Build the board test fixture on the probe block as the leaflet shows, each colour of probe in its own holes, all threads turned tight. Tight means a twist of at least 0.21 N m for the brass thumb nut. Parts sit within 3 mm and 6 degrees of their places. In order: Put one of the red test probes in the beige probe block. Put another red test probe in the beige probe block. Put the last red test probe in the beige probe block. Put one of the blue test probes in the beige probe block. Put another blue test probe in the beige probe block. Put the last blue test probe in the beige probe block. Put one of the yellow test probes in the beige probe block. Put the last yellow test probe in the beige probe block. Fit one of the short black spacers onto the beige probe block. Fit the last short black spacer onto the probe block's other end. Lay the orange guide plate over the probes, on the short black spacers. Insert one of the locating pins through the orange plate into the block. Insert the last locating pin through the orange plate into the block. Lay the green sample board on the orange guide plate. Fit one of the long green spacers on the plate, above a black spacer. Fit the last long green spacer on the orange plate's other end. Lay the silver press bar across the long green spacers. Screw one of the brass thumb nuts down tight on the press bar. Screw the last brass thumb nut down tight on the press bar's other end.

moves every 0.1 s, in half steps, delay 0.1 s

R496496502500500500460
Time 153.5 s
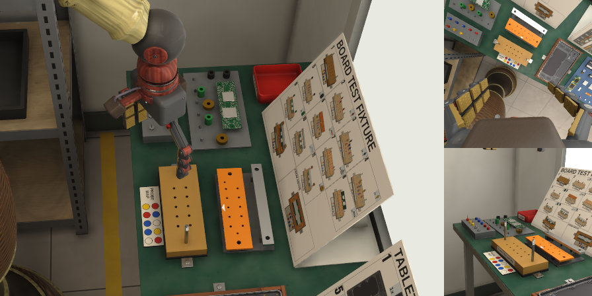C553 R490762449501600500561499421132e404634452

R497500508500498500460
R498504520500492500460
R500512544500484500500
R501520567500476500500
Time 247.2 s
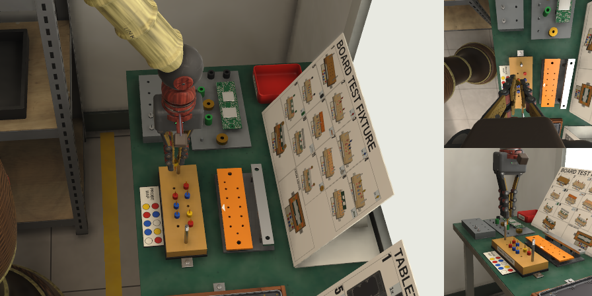C553 R498813477500600501599500513009e438659465

R497566499e546544510
R496546502e534532509
R498526501e522522506
R496510500
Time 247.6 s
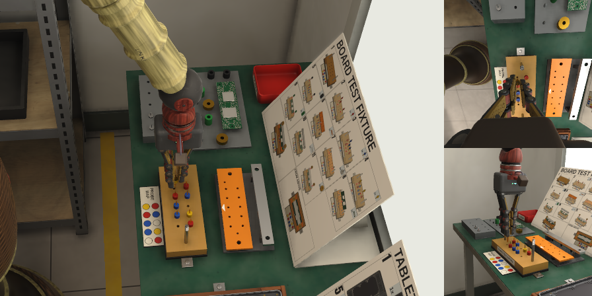C553 R499824477500600500599500513009e445665466

hold
hold
hold
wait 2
R496496502
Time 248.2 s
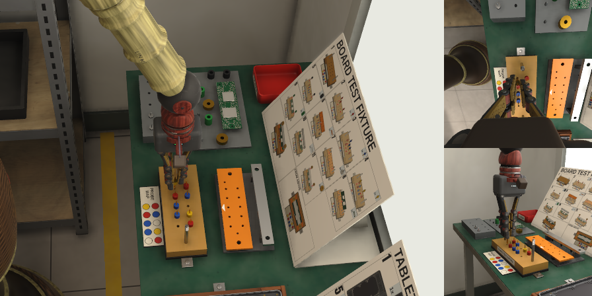C553 R498825477500600500599500513009e445666466

hold
R496496502
hold
hold
R498498501
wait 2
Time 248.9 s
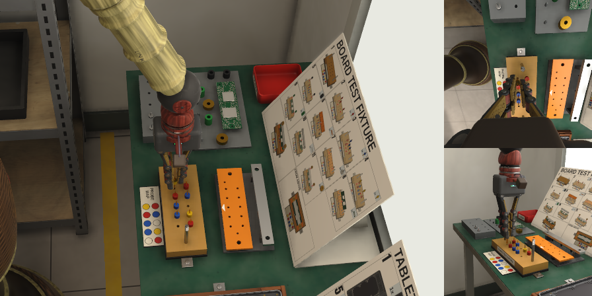C553 R498825477500600500599500513009e445666467

hold
R496498502
R496500502
R498502501
R498502501
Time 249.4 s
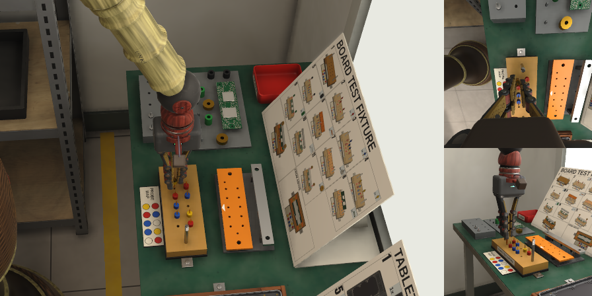C553 R498825478500600500599500513009e445666467

R497504499
R497504499
hold
hold
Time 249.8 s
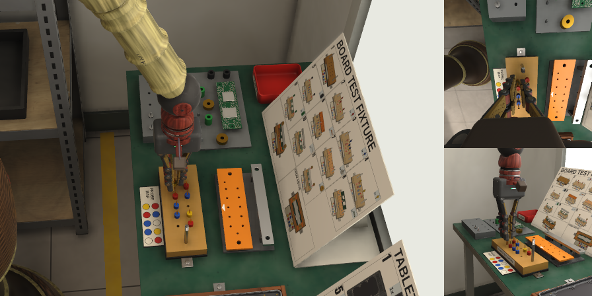C553 R498827477500600500599500513009e446667467

hold
R498502501
R498510501
R498512501
R498508501
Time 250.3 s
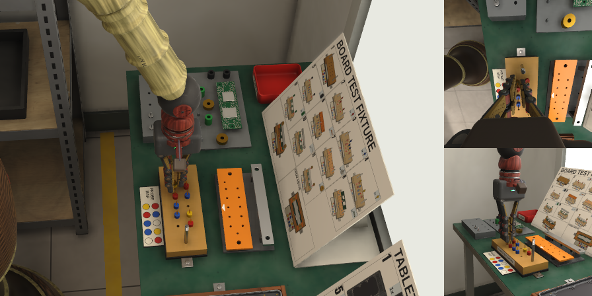C553 R498829477500600500599500513009e447669467

hold
R498498501
hold
hold
R497496499500500500510
R497496499500500500506
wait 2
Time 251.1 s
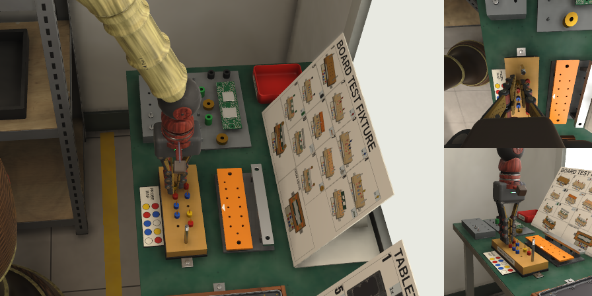C553 R498830477500600500599500513009e448669467

hold
hold
hold
hold
R498484501
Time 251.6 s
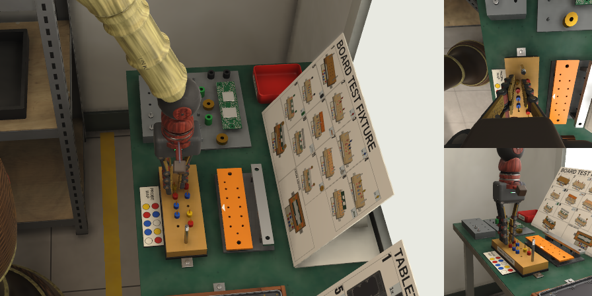C553 R498830477500600500599500513015e448669467

R498468501
R498442501
R496424500
R499422503
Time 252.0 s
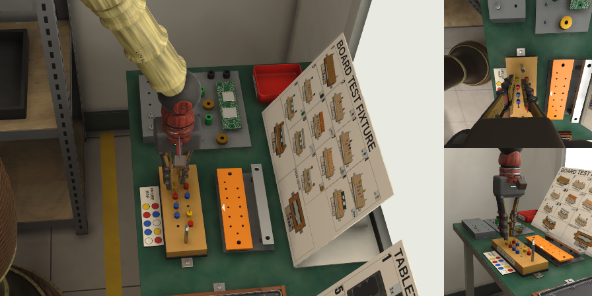C553 R498821477500600500599500513015e442662466

R500434509500500500513
R511452535
R521468563
R528484584
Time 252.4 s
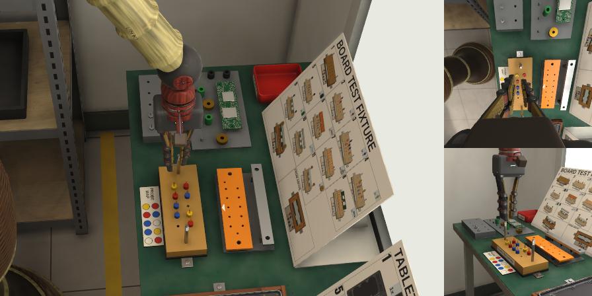C553 R500808483501600500599499513015e437657469

R528494595
R530500598
R530504598
R530506598
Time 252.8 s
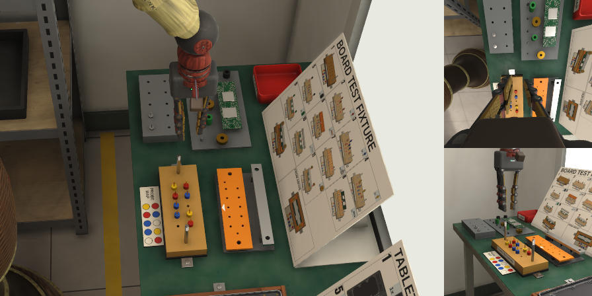C553 R507808504500600499599500513028e441662480

R532508597
R531512596
R531514596
R532516597
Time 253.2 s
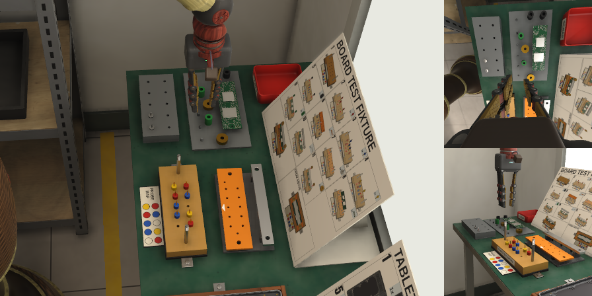C553 R514811525500600499599500513028e446671492

R532516597
R531520596
R530520594
R529524590
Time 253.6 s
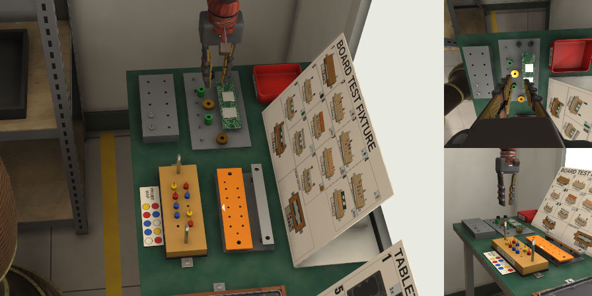C553 R521815547499600499599501513028e451684504

R529526586
R525528572
R520526555
R508522529
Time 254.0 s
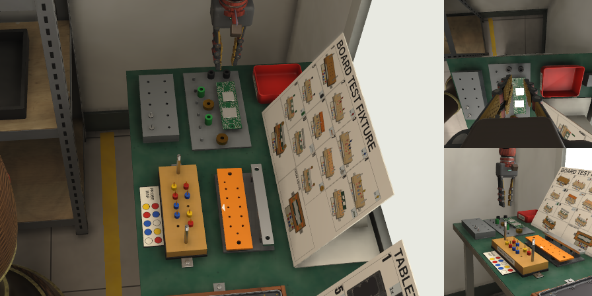C553 R526822565499600499599501513028e454699513

R501516508
hold
R500500496
hold
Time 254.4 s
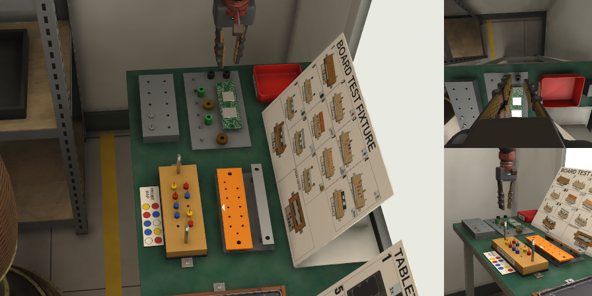C553 R527825568500600500599500513028e455701514

hold
hold
hold
R500494496
R499494494
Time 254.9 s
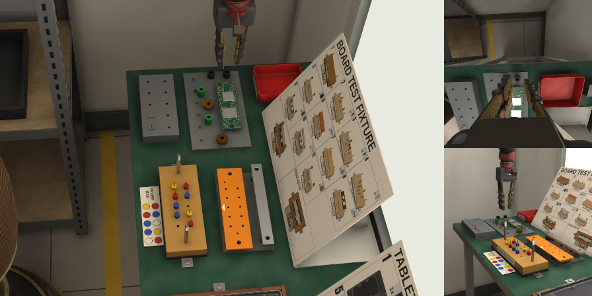C553 R527825568500600500599500513028e455701514

hold
hold
hold
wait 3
R498508496
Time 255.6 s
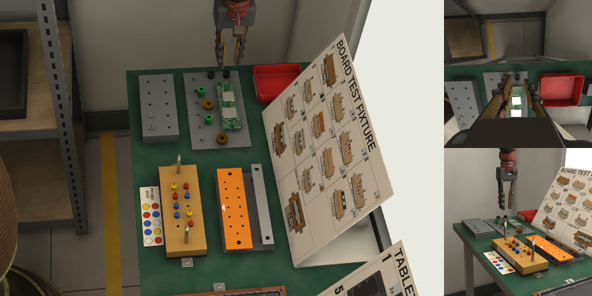C553 R528825568500600500599500513028e455701514

R498520495
R496532495
R499532498500500500500
R499528498
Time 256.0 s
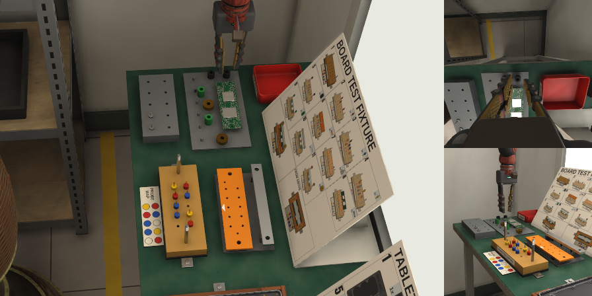C553 R527831567500600500599500513028e456705514

R498518496
R498506496
hold
hold
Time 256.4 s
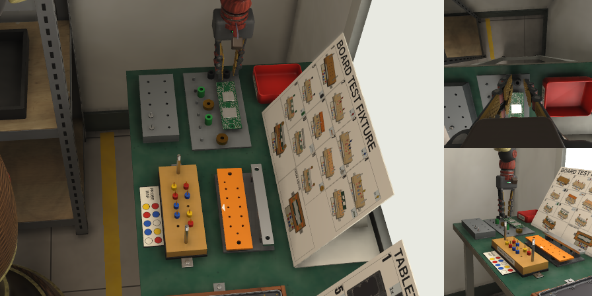C553 R527835567500600500599500513028e456707515

R497496499500500500472
hold
hold
hold
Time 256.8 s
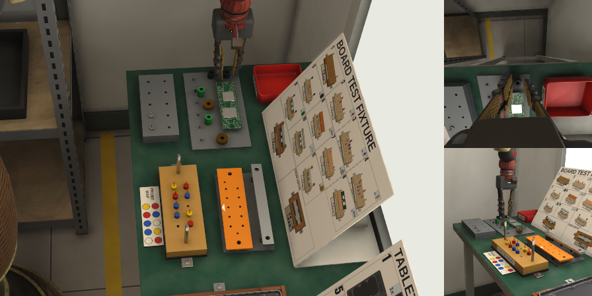C553 R527835567500600500599500513026e456707515

hold
hold
hold
hold
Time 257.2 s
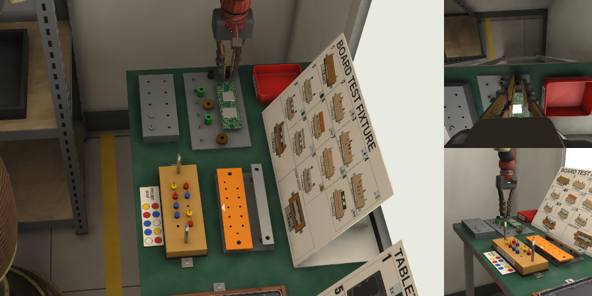C553 R527835567500600500599500513016e456707515

hold
hold
R498484496
R499466498
R501438497
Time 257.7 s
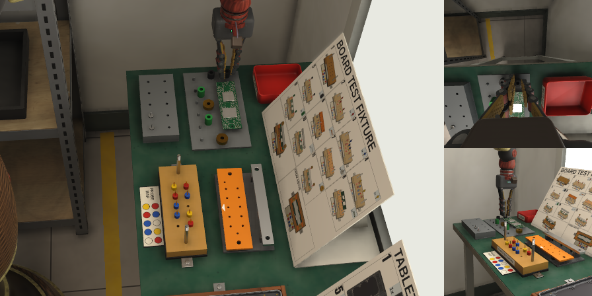C553 R527832567500600500599500513015e456705514

R499418494
R494410476
R488416453
R487428429
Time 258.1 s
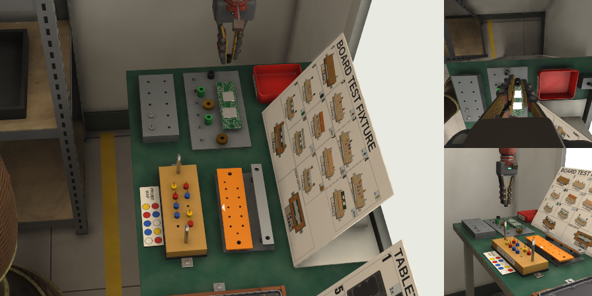C553 R526814562501600500599499513015e452690509

R486442412
R483458401
R482466399
R479474398
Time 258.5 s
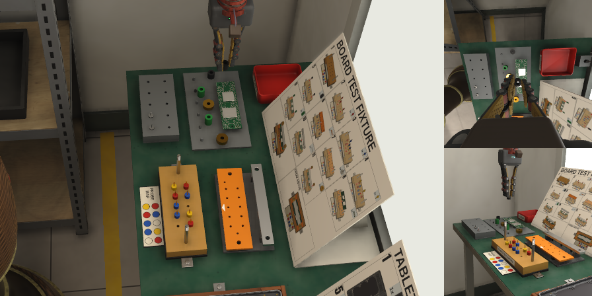C553 R523804542500600501599500513015e448675497

R479478398
R478484396
R480486395
R480488395
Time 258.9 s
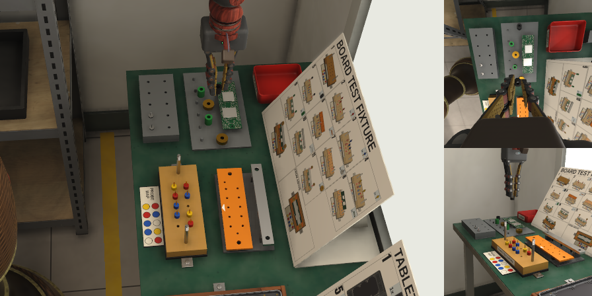C553 R519801520500600501599500513015e444665485

R478490396
R478494396
R478496396
R478498396
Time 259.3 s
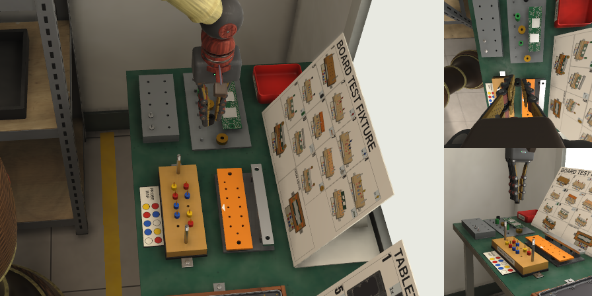C553 R515800497500600501599500513015e441660474

R479498398
R477502399
R477504399
R479508398
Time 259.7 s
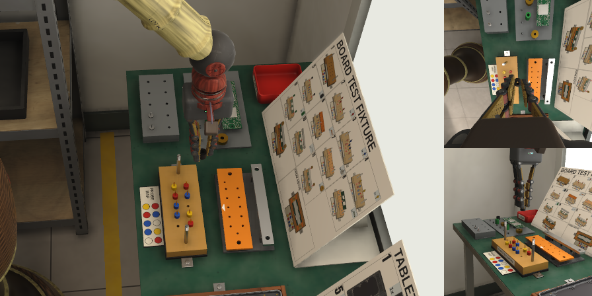C553 R511801474500600500599500513015e439656462

R479510398
R478514400
R480518409
R482524425
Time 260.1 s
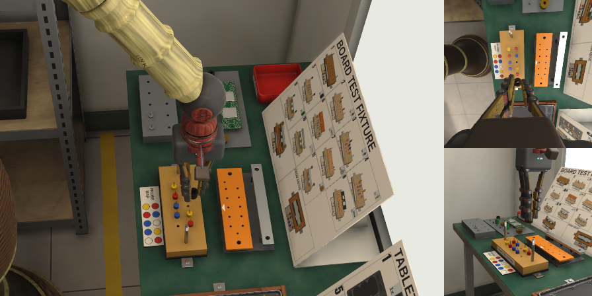C553 R507805452500600500599500513015e439657452

R487526445
R492524471500500500500
R496518491
R497508499
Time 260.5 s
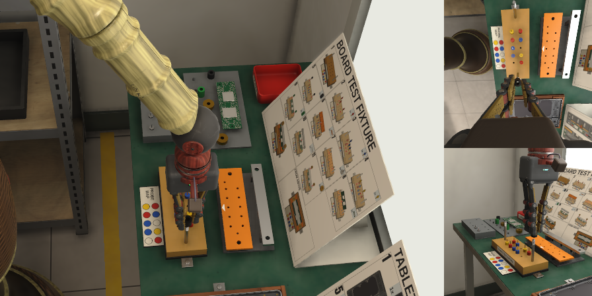C553 R506811444500600501599500512015e441660448

hold
hold
hold
hold
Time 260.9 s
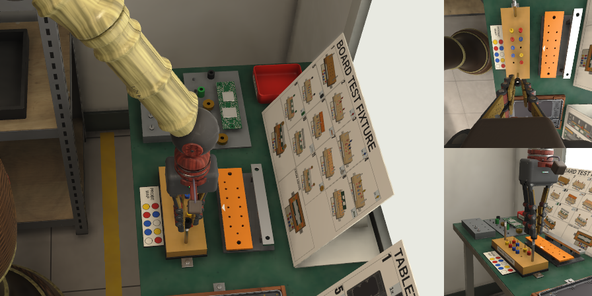C553 R505811444500600500599500513015e441660447

R498498501
R497498503
hold
hold
hold
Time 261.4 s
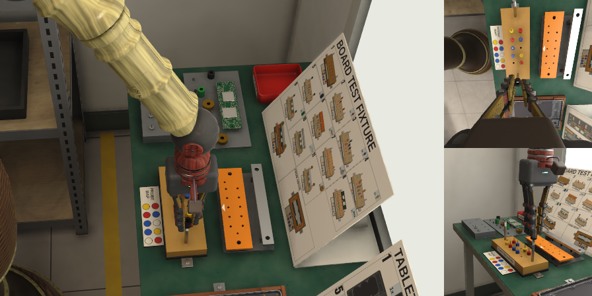C553 R505812444500600500599500513015e441660448

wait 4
R497498499
R497500499
R497502499
R498504501
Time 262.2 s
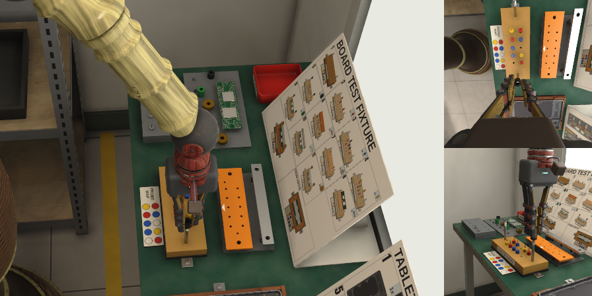C553 R505812444500600500599500513015e442660448

R498504501
hold
hold
hold
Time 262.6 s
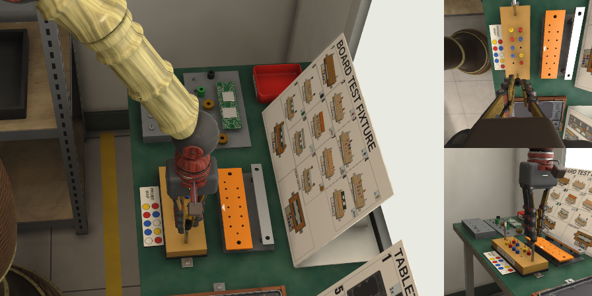C553 R506813444500600500599500513015e442661448

R496510500
R496524500
R498540501
R498548501
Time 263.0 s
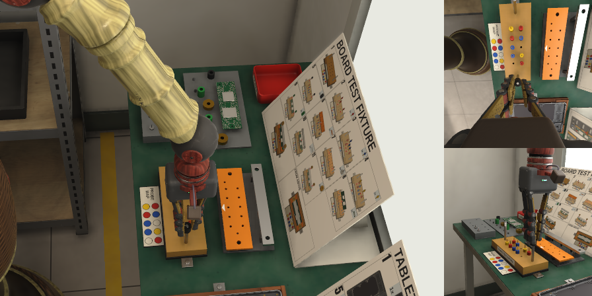C553 R506819444499600500599500513015e445664447

R498548501499500498500
R498538501
R498524501
R498514501
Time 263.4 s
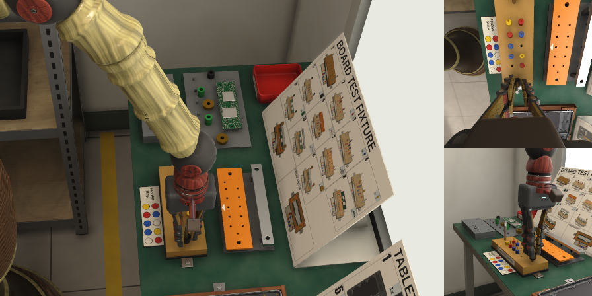C553 R506828444500600500599500513015e450670447

hold
R498500501
hold
hold
R498498501500500500510
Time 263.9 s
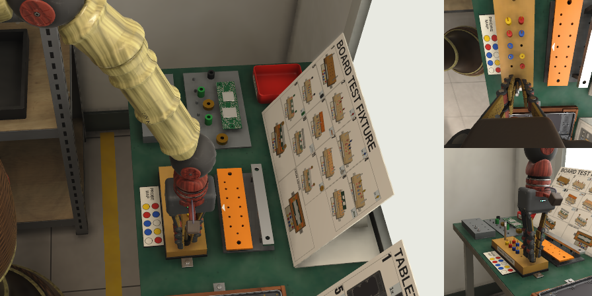C553 R506829444500600500599500513015e450671447

R498498501500500500509
hold
hold
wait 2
R496496500
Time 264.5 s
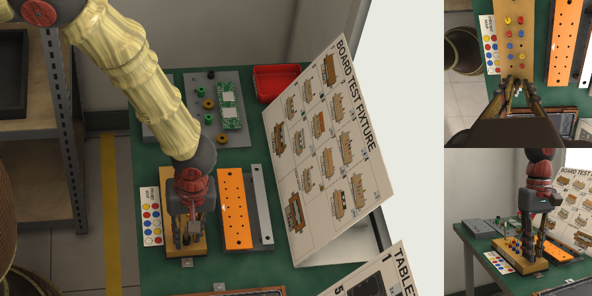C553 R506829444500600500599500513024e450671447

hold
hold
hold
R498482501
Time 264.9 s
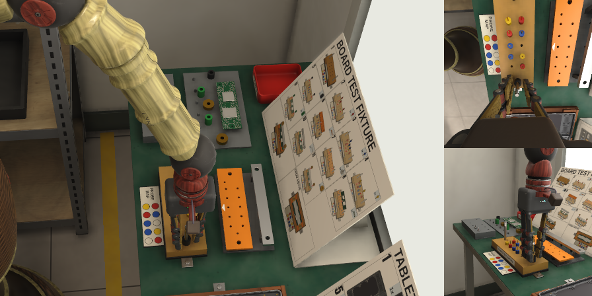C553 R506829444500600500599500513024e450671447

R498464501
R498438501
R496420500
R498418501
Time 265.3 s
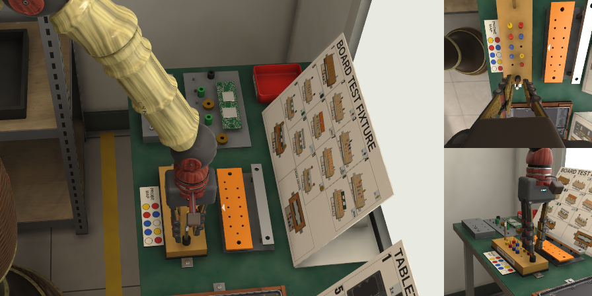C553 R506818444501600500599499513024e444663448

R499430507
R504450533
R507466565501500502503
R509482590
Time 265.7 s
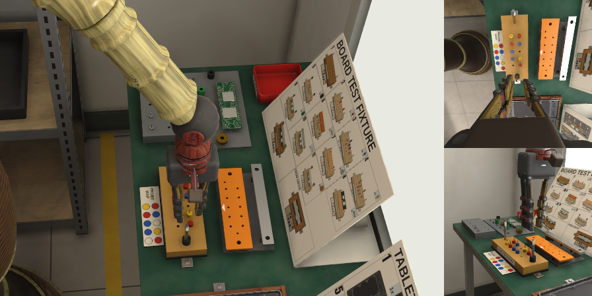C553 R506806451500600500599500513024e439657452

R508490603
R508498608500500500500
R510500607
R509504605
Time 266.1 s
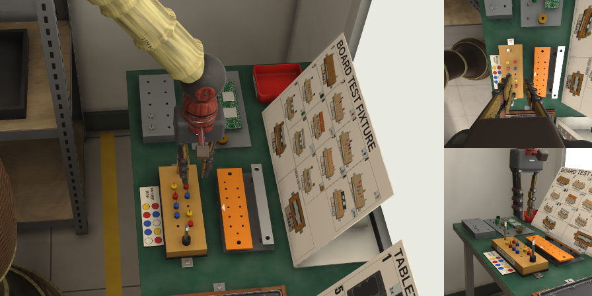C553 R509806475500600499599500512027e440658464

R510506607
R510510607
R510510607
R508512608
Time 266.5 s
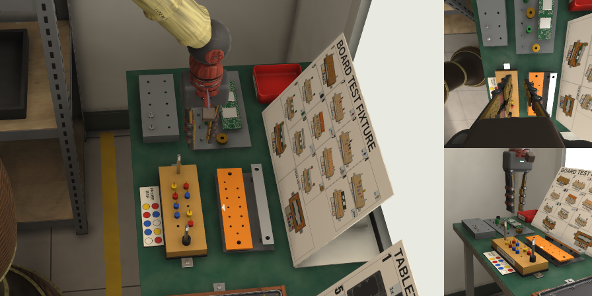C553 R511808498500600499599501513027e443663476

R508512608
R510512607
R512514606
R511516604
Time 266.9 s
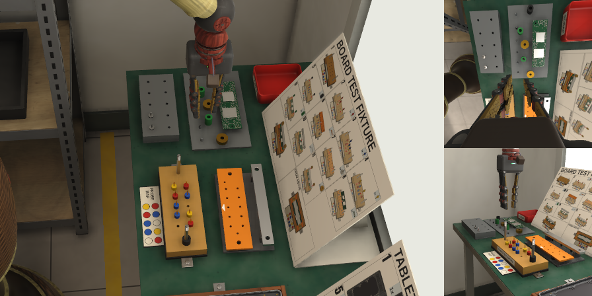C553 R513812522499600499599501512027e445670489

R511518604
R509518605
R509520605
R510522603
